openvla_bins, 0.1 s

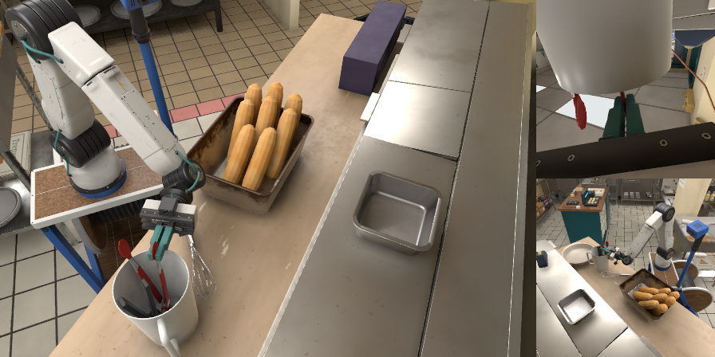R -221 147 742, -8 66 -75, 99 13 0, 4. Camera 912, -1 -65 -76

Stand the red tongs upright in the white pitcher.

128 128 128 128 128 128 52
